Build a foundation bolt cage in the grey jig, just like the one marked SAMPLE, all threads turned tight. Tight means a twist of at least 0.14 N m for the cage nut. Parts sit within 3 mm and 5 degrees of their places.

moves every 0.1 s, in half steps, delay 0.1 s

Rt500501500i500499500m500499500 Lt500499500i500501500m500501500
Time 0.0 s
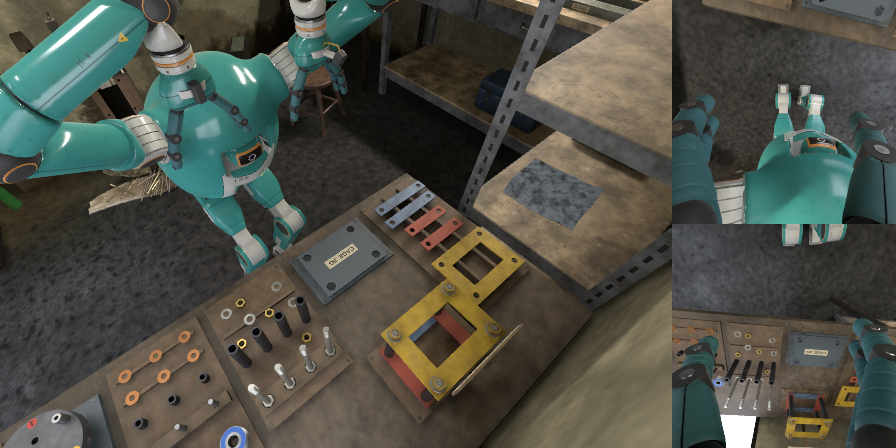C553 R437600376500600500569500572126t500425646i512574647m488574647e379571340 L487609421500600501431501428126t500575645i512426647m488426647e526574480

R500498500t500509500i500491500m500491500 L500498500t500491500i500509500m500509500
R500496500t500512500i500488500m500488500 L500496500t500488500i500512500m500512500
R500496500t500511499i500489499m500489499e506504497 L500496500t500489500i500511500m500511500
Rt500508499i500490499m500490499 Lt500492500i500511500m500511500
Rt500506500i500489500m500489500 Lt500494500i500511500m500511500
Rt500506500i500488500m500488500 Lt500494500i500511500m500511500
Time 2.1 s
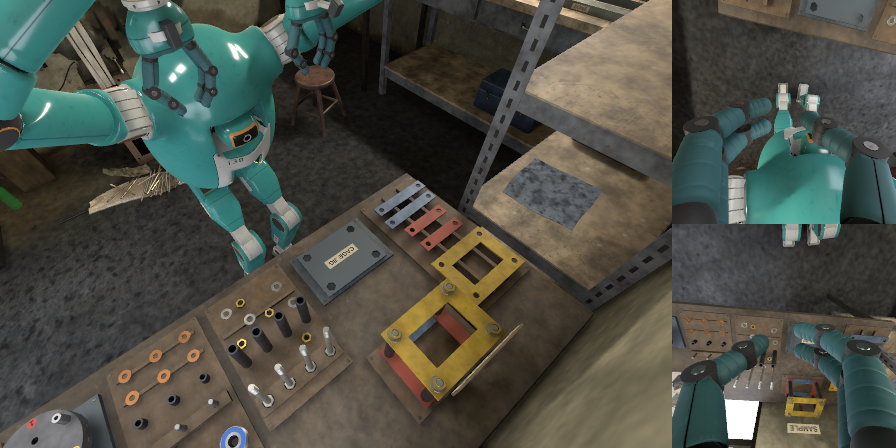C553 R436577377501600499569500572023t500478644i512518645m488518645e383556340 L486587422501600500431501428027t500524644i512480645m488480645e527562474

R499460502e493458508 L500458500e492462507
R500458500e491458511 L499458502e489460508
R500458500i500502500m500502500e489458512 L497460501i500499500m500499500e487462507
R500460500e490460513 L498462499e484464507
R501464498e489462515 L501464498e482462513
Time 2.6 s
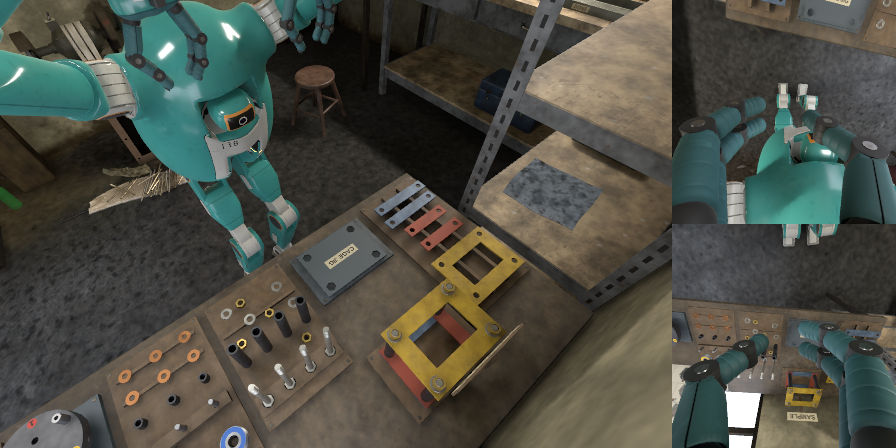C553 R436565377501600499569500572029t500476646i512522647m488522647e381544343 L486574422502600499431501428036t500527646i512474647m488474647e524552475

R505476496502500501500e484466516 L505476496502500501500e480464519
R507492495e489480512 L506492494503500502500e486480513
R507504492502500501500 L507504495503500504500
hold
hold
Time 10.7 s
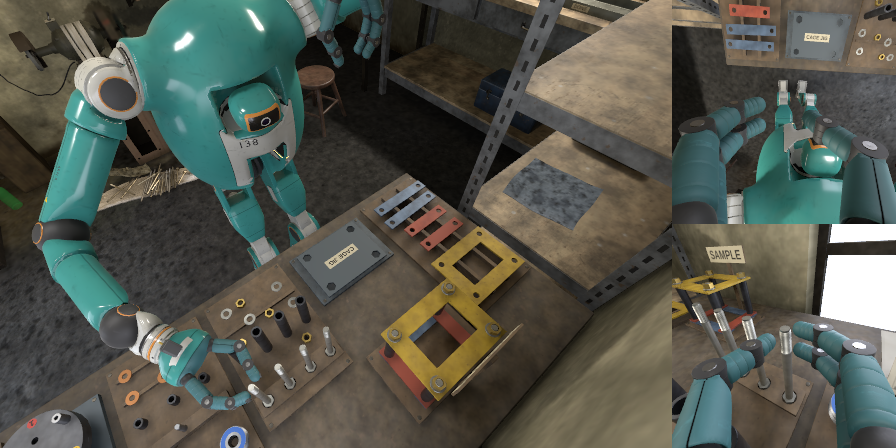C553 R458646279591519464463500407015t500484645i512516647m488516647e350636350 L505570394500600501422500438036t500527646i512474647m488474647e546545446

Rt500505500i500494500m500494500
Rt500504500i500495500m500495500
Rt500502500i500499500m500495500
Ri500498499m500499499
Rt500504498i500495498m500497498
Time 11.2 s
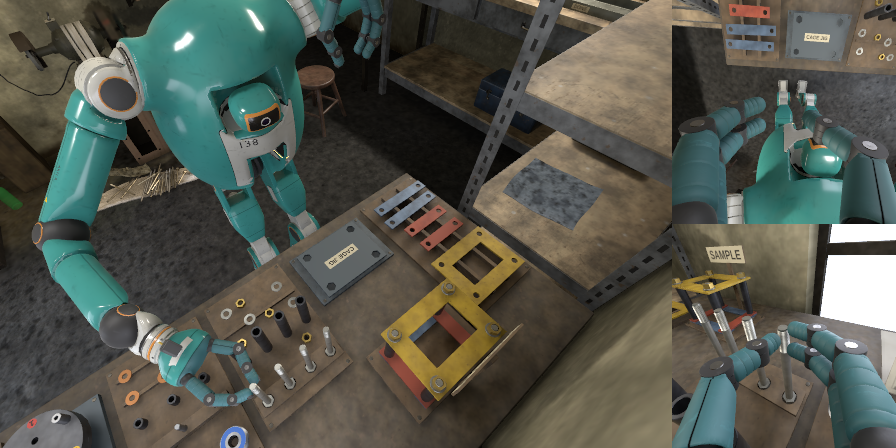C553 R458646279591519464463500407005t500488646i512511647m488509647e350636350 L505570394500600501422500438036t500527646i512474647m488474647e546545446

R500496500t500507497i500494498m500496498 L502502501500502500500
R500482500i500494498m500495499 L508512502498512499500e506500515
R500466500t500502501i500497501m500498501 L518526505498524499500e513500530
R495446504500498500500i500503501m500498501 L530542508496540500500e519502547
R491434511500496500500t500499502i500502501m500501501 L540558511494552499500e524508559
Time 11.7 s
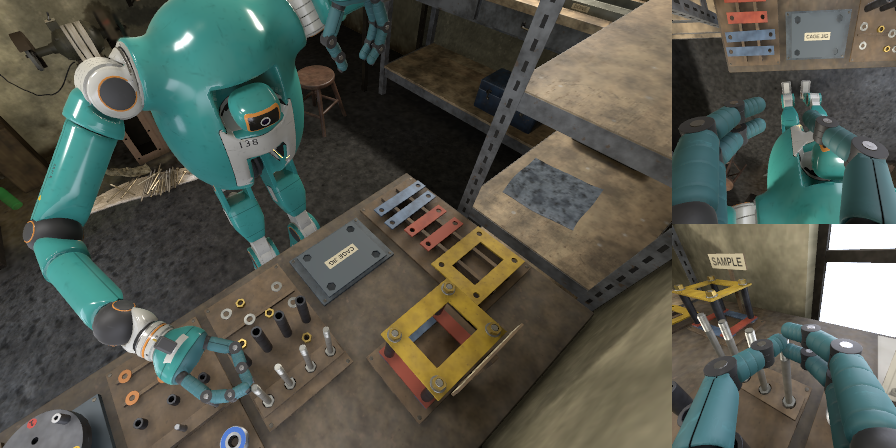C553 R458640279591519464463500407000t500494644i512506646m488506646e349633349 L508574395500600500414500449036t500527646i512474647m488474647e547545449

R485414519500492500500t500502499i500497499m500498499 L543558513494556499500e521506565
R482412531500488500500t500506497i500493498m500495498 L543562513494558499500e522518558
R494420547500478500500t500508496i500492497m500493497 L543564510494558499500
R514438561500470500500 L544564511494558499500
R538464572500466500500t500504499i500497499m500496499 L544562511494558499500
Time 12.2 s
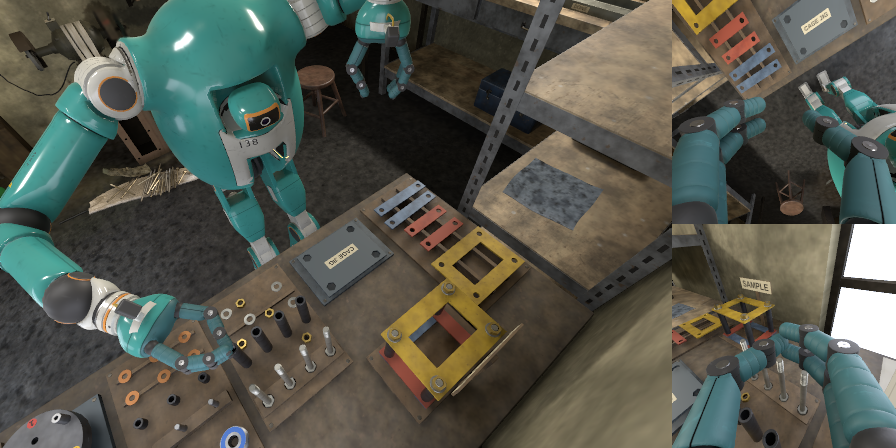C553 R456619288595519476476500403000t500496644i512504645m488503646e341622346 L520591398499600494400499500036t500527646i512474647m488474647e554550464

R552486579500462500500t500499500i500499500m500499500 L543562513494558499500
R557498582500460500500t500500501 L543562513494560499500
R560498582500460500500t500501500 L544562511494560499500
R560500582500460500500 L541564509494558499500
R558500581500460500500t500502499 L536566509494556499500
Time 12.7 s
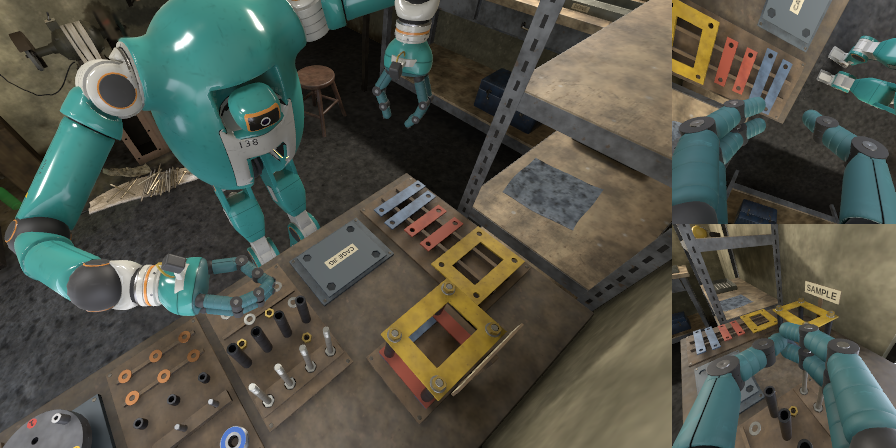C553 R470616311597519511512500401000t500494645i512504646m488504646e351626342 L531608401494599490415501553036t500527646i512474647m488474647e559562475

R560500582500460500500 L532570509494548499500
R561502580500462500500 L526574507497538498500
R562512578500468500500 L519584506498522499500
R562520578500474500500 L512596502
R562530574500480500500e557516500 L506600501
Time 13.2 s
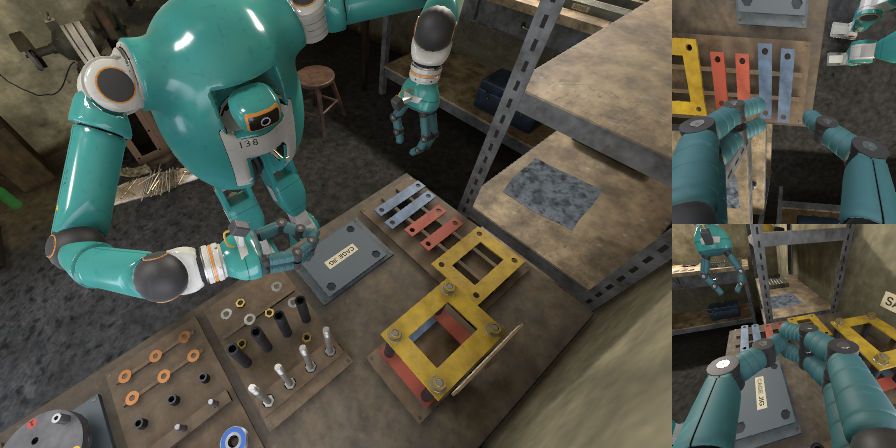C553 R487617334588519543544500410000t500495645i512504646m488504646e369630338 L538629403491599489438503579036t500527646i512474647m488474647e560572482

R563536572500484500500e554518505 L503600499
R561540571500488500500e556522511 L501594498
R562540569500488500500e558522514 L500586500
R560538568500488500500 L500564500
R558538564500488500500 L500542500
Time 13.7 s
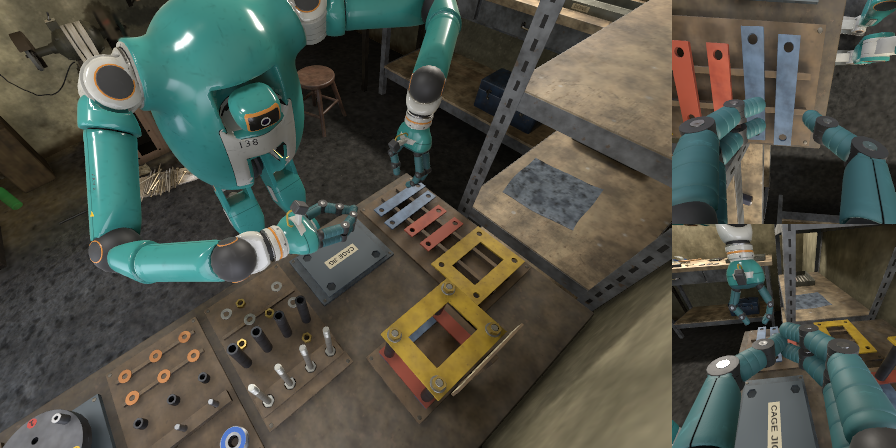C553 R504627354581519556557500418000t500495645i512504646m488504646e385635340 L538655404491599489438503579036t500527646i512474647m488474647e561583481

R542542548500492500500 L500520500
R525544530500496500500 L500506500
R509542512500498500500
R503534504
R500520500
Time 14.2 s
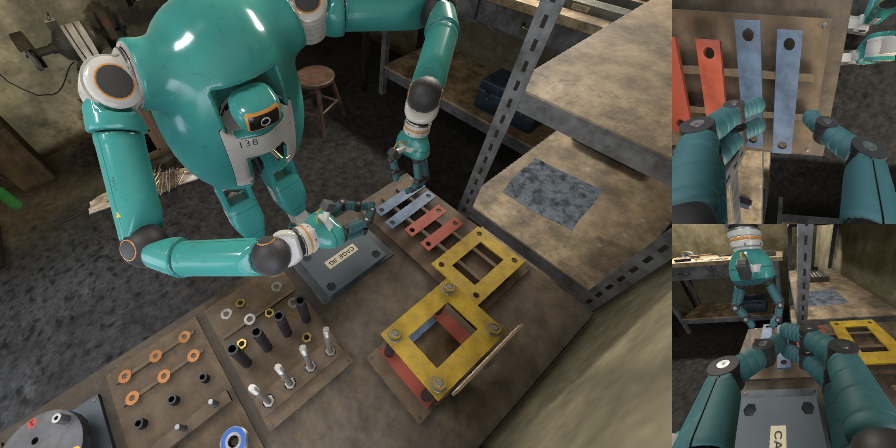C553 R512639363578519560561500421000t500495645i512504646m488504646e395641345 L539659403491599489438503578036t500527646i512474647m488474647e561586481

hold
hold
hold
R494486494t500500499i500500499m500500499
R484472487t500492501i500508501m500508501
R471468466500508500500t500484501i500516501m500516501
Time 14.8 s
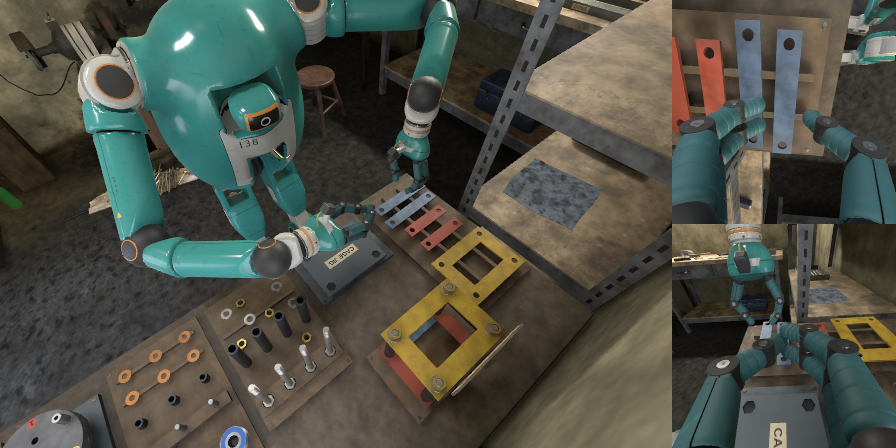C553 R511639363578519560561500421000t500495645i512504646m488504646e395641345 L539659404491599489438503578036t500527646i512474647m488474647e561586481

R457474446500518500500t500483501i500517501m500518501
R448486430500524500500
R445496421500528500500
R445502419500530500500e427492500
R445504419500530500500e429492504
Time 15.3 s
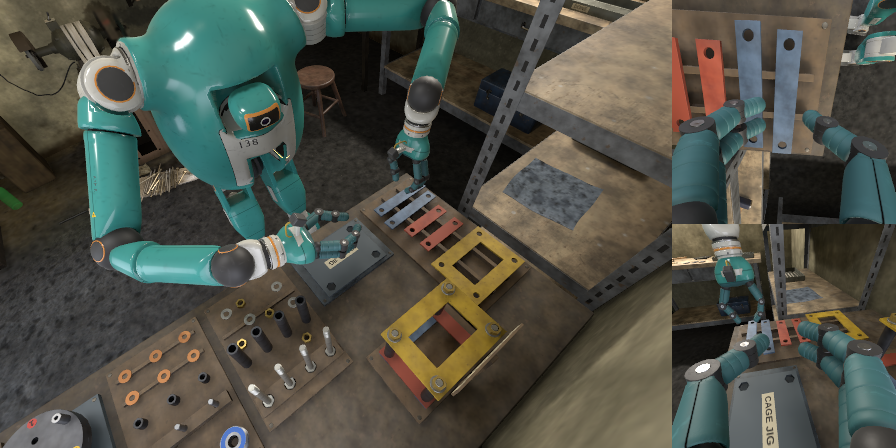C553 R500634347587519546547500412028t500477646i512522647m488522647e380639343 L539659403491599489438503578036t500527646i512474647m488474647e561586481

R446502420500530500500e434494507
R446502420500532500500e440494510
R446502420500532500500e443490512
R445502421501530498500e448490512
R446504420500530500500
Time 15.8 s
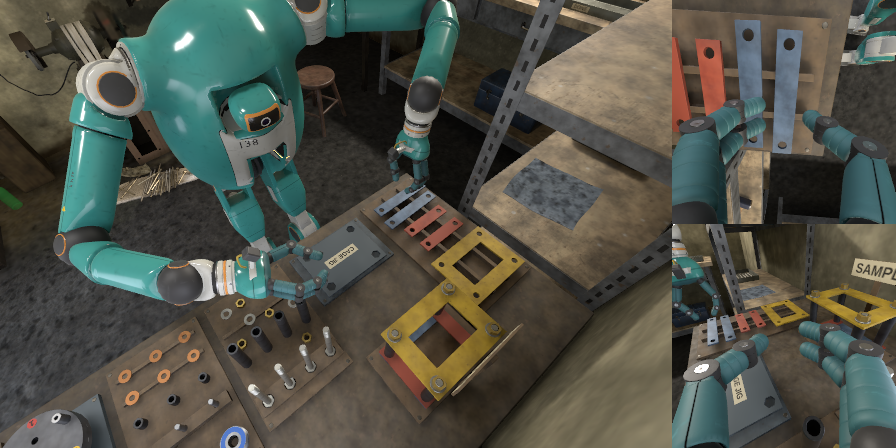C553 R485634325596519519519500402030t500476646i512523647m488523647e363637345 L539658403491599488438503578036t500527646i512474647m488474647e561586481

R446504420500530500500
R446500420500530500500
R446504420500532500500
R446502420500532500500
R448502421500530500500
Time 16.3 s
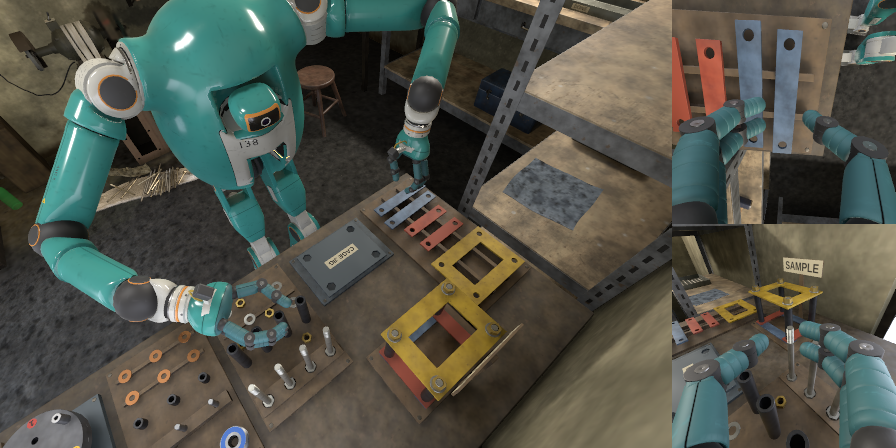C553 R470635302598519491490500400030t500476646i512523647m488523647e351634347 L539659403491599489438503578036t500527646i512474647m488474647e561586481

R451502424500530500500
R454504431500528500500
R464502446500520500500
R477502464500514500500
R489500482
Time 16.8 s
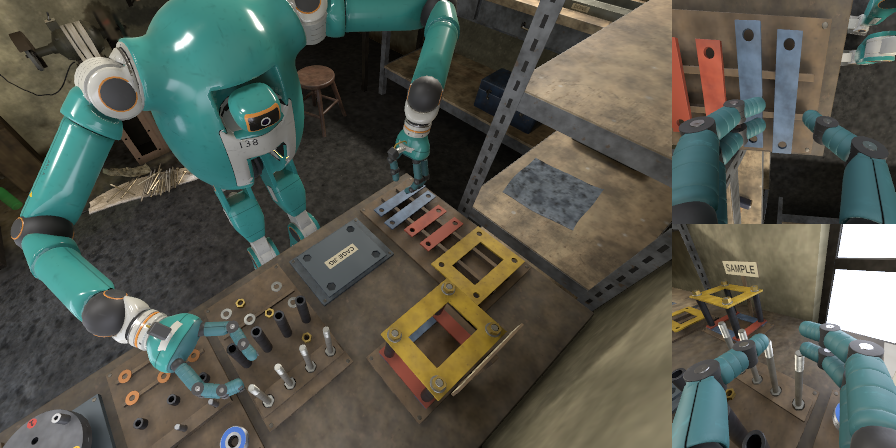C553 R458635282592519467466500406030t500476646i512523647m488523647e346630348 L539659404491599489438503578036t500527646i512474647m488474647e561586481

R497502494
hold
hold
R507514499
R515530497
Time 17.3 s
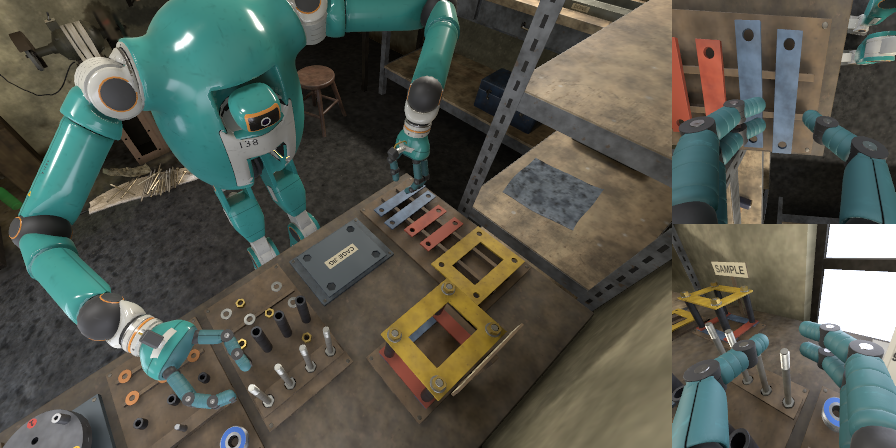C553 R456636279591519464463500407030t500476646i512523647m488523647e345630348 L539659403491599489438503578036t500527646i512474647m488474647e561586481

R518542496
R514542496t500505500i500495500m500495500
R508538498i500494500m500494500
R505530498t500501499i500499499m500498499
R503518499t500505499i500496499m500496499
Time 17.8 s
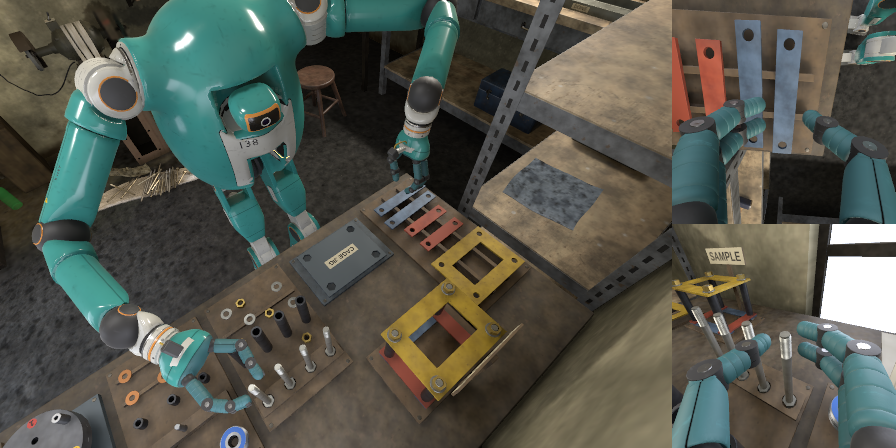C553 R460645278591519464463500407023t500479646i512519647m488520647e351637350 L539659403491599489438503578036t500527646i512474647m488474647e561586481

Rt500501500i500499500m500499500
Rt500504499i500497499m500497499
Rt500506498i500495499m500494499
Rt500502500i500498500m500497500
Rt500502501i500497501m500497501
